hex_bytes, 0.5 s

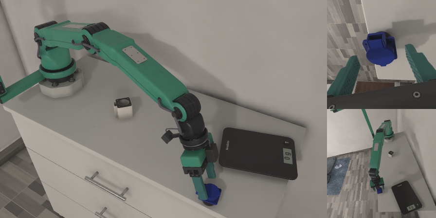R 104 622 463, 27 93 -27, 39 15 91, 70. Camera 679, -1 63 78, 100 1 0

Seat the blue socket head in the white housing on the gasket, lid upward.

7F97F89428057FB8015D0
